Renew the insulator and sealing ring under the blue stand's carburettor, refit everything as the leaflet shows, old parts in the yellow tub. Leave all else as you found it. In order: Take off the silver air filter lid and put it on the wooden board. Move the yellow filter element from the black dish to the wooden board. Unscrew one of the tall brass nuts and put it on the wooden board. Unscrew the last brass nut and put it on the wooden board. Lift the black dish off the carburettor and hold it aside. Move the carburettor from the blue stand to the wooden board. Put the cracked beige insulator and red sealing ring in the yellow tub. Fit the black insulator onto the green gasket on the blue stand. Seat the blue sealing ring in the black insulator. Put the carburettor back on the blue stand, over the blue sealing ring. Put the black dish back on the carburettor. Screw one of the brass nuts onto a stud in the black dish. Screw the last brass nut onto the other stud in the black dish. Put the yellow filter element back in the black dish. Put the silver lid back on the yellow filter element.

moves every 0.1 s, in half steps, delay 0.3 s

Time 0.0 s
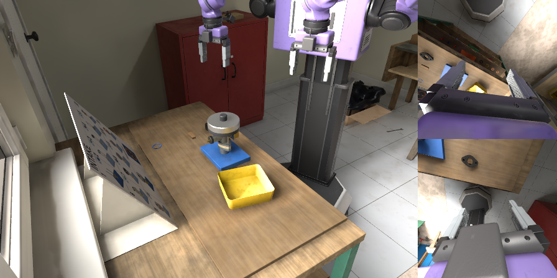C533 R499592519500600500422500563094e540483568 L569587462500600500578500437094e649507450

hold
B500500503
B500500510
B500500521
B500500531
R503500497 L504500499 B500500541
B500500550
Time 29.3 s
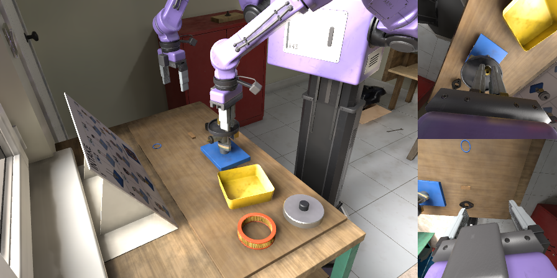C533 R462604500500600500431500572094e511488530 L506616442500600500438500422014e573513426

hold
L501498501500526500500e500498503
L501500501499572501500
L501500501499614501500
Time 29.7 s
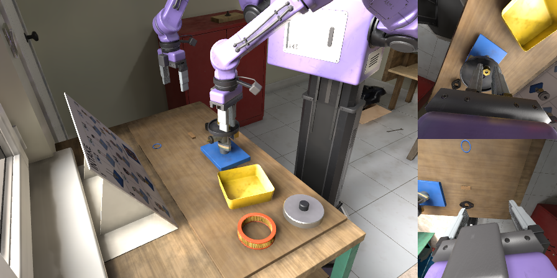C533 R462604499500600500431500572094e511488530 L506616442500600500437500422023e573514426

L500500500500638500500
L500500500500644500500
L500500500500646500500e503518472
L500500500500648500500
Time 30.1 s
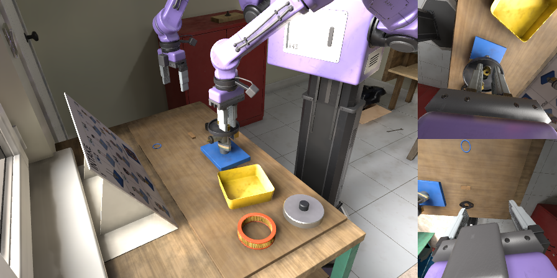C533 R462604500500600500431500572094e511488530 L506616442500600500415500447023e573514424

L500500500500648500500
L500500500500648500500
L500500500500646500500e503514483
L500500500500646500500
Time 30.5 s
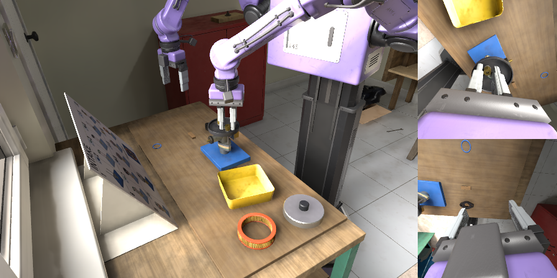C533 R462604499500600500431500572094e511488530 L506616442500600500405500530023e574518419

L500500500500646500500
L500500500500646500500
L500500500500648500500
L500500500500648500500e503512489
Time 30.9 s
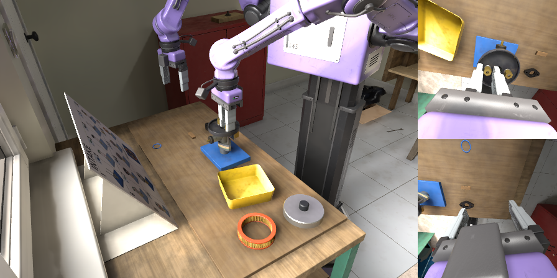C533 R462604499500600500431500572094e511488530 L506616442500600500462500592023e574521415

L500500500500648500500
L500500500500646500500
L501500501500646500500e503508492
L500498500500646500500
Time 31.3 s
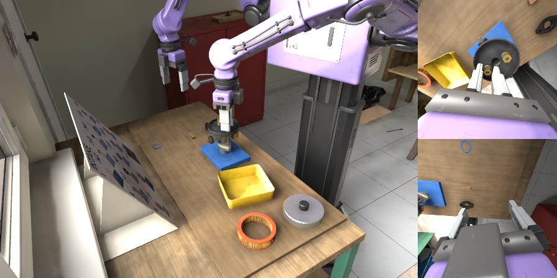C533 R462604499500600500431500572094e511488530 L506616442500600500546500589023e574523413

L501500499500648500500
L500500500500648500500
L500500500500648500500e500508494
L500500500500646500500
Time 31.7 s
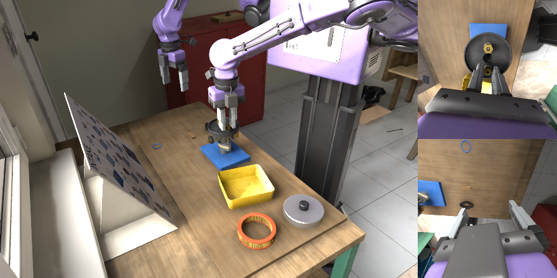C533 R462604499500600500431500572094e511488530 L506616442500600500598500522023e575525411

L500500500500646500500
L500500500499620499500
L500500500499574499500
L500500500500532500477
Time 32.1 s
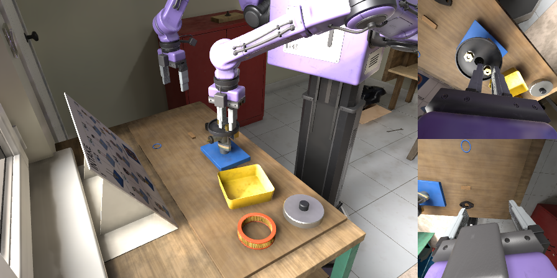C533 R462604499500600500431500572094e511488530 L506616442500600500579500439023e575526410

hold
hold
hold
L501500499500474500500
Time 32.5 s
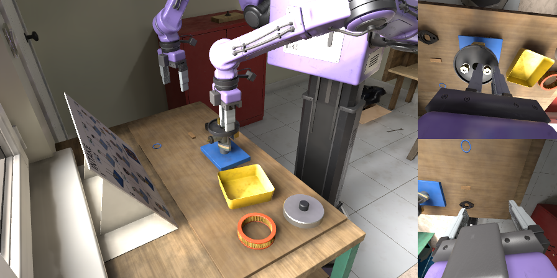C533 R462604499500600500431500572094e511488530 L506616442500600500537500407022e575527409

L501500499500428500500e499490507
L501500499500384500500
L501500499500362500500
L501500501500354500500
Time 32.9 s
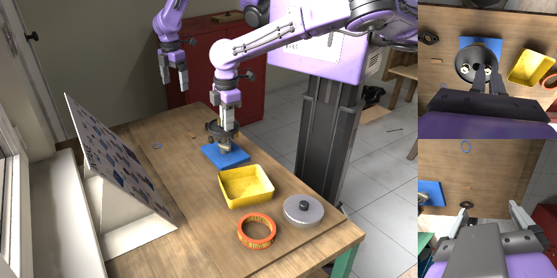C533 R462604499500600500431500572094e511488530 L505616442500600500539500408014e575528409

L501500501500354500500
L500500500500354500500e499492507
L500500500500354500500
L500500500500352500500
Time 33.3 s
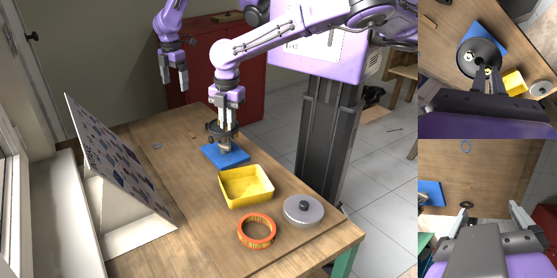C533 R462604499500600500431500572094e511488530 L506616442500600500591500458014e575526410

L499500501500352500500e500486511
L499500501500352500500
L499500501500354500500
L497500500500354500500
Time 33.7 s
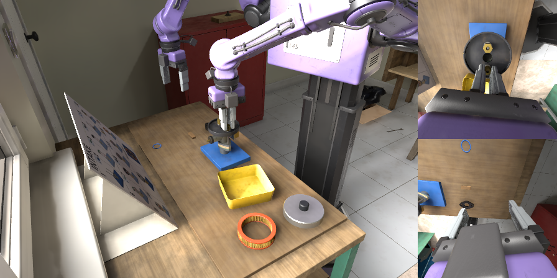C533 R462604499500600500431500572094e511488530 L506616442500600500591500542014e575525411

L497500500500354500500e500484514
L497500500499352501500
L499498499499352501500
L499500499499352501500
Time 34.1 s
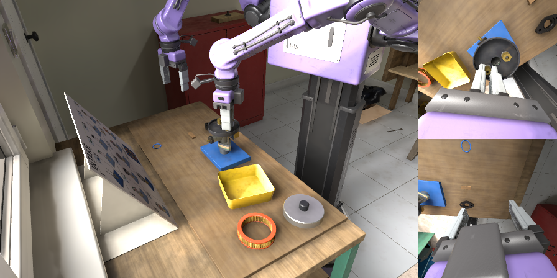C533 R462604499500600500431500572094e511488530 L506616442501600500526500597014e575523413

L499500499500354500500e499482521
L497500497500354500500
L497500497500352500500
L497500497499352499500
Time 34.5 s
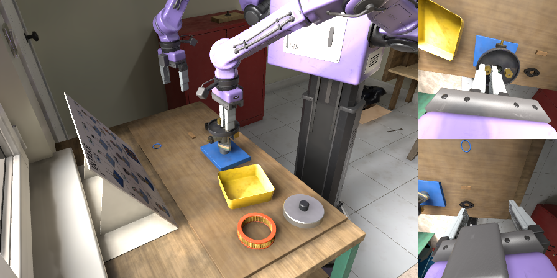C533 R462604500500600500431500572094e511488530 L506616443500600500443500582014e574520416

L500498497499352499500e496478530
L500498497499354499500
L500500497499352499500
L500500497499378499500
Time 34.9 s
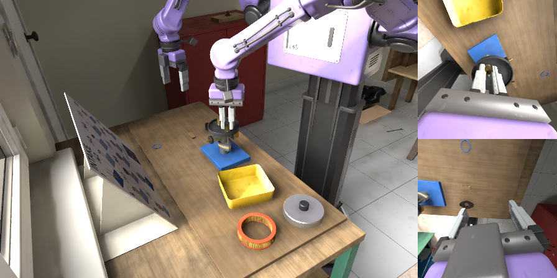C533 R462604500500600500431500572094e511488530 L506616443500600501400500509014e574517419

L500500497500424500500
hold
hold
hold
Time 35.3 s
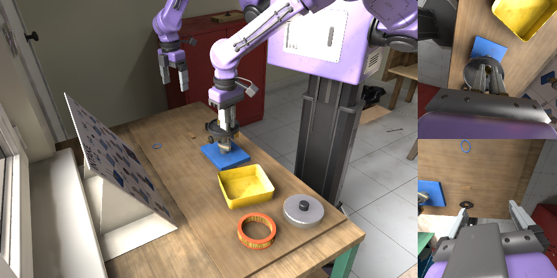C533 R462604500500600500431500572094e511488530 L506616443500600500427500431014e573514424

hold
L501500499500502500515
L501500499500502500509
hold
